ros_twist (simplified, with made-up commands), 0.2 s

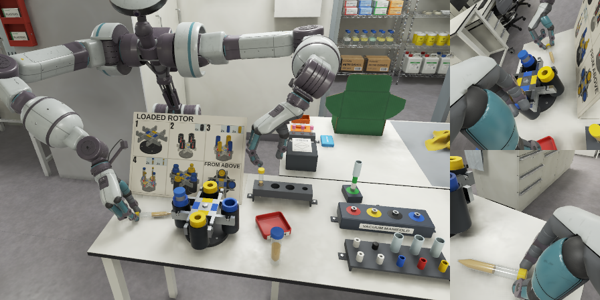R 730 123 20, -11 46 -88, 97 23 0, 5, tips 23 39 153, 24 75 155, 9 54 85. L 658 548 225, 1 1 -100, -47 88 1, 50, tips 22 -23 153, 30 -93 154, 5 -93 155. Base. Camera 1454 551 698, -86 -14 -50, -15 99 -3

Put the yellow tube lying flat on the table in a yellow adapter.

right_twist: {linear: {x: 0.000, y: 0.001, z: 0.009}, angular: {x: 0.00, y: 0.00, z: 0.00}}
right_gripper: {position: 0.000}
right_thumb: {thumb_x: 0.000, thumb_y: 0.000, thumb_z: 0.000}
right_index: {index_x: 0.000, index_y: 0.000, index_z: 0.000}
right_middle: {middle_x: 0.000, middle_y: 0.000, middle_z: -0.013}
left_twist: {linear: {x: 0.000, y: 0.000, z: 0.000}, angular: {x: 0.00, y: 0.00, z: 0.00}}
left_gripper: {position: 0.051}
left_thumb: {thumb_x: 0.000, thumb_y: 0.000, thumb_z: 0.000}
left_index: {index_x: 0.000, index_y: 0.000, index_z: 0.000}
left_middle: {middle_x: 0.000, middle_y: 0.000, middle_z: 0.000}
cmd_vel: {linear: {x: 0.000, y: 0.000}, angular: {z: 0.00}}
